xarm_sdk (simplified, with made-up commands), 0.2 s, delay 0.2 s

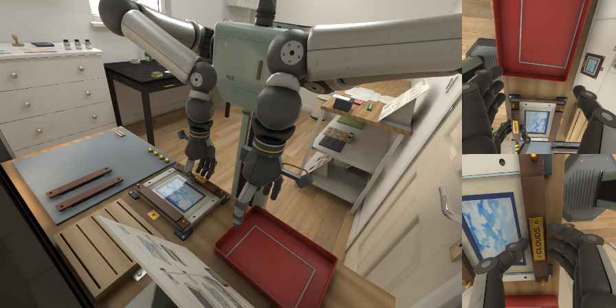R 376 33 45, 0 0 -100, -100 -1 0, 28, tips 0 -24 145, 23 21 146, 0 21 147, -23 21 147. L 443 273 143, 1 -1 -100, 100 1 1, 105, tips 0 62 145, 23 -60 147, 0 -61 146, -23 -60 147. Base. Camera 763 404 498, -69 -46 -56, -60 79 11
right.set_servo_cartesian([376.2, 33.0, 45.2, -179.9, -0.1, -89.3])
right.set_gripper_position(186)
right.move_thumb(0.0, -24.4, 145.0)
right.move_index(23.0, 21.0, 146.5)
right.move_middle(0.0, 20.9, 147.2)
right.move_ring(-23.0, 20.7, 146.9)
left.set_servo_cartesian([443.0, 273.1, 143.0, 179.4, 0.3, 90.4])
left.set_gripper_position(708)
left.move_thumb(0.0, 61.9, 145.3)
left.move_index(23.0, -60.1, 147.1)
left.move_middle(0.0, -60.8, 146.5)
left.move_ring(-23.0, -60.0, 147.0)
base.move(0.0, 0.0, 0.0)

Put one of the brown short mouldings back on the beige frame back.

right.set_servo_cartesian([395.7, 1.7, 70.5, -180.0, -0.2, -98.6])
right.set_gripper_position(301)
right.move_thumb(0.0, -32.6, 145.0)
right.move_index(23.0, 30.4, 146.5)
right.move_middle(0.0, 30.3, 147.2)
right.move_ring(-23.0, 30.4, 147.0)
left.set_servo_cartesian([442.8, 273.3, 143.0, 179.4, 0.3, 90.4])
left.set_gripper_position(709)
left.move_thumb(0.0, 62.3, 145.2)
left.move_index(23.0, -60.4, 147.0)
left.move_middle(0.0, -60.7, 147.2)
left.move_ring(-23.0, -60.4, 146.9)
base.move(0.0, -0.1, 0.0)
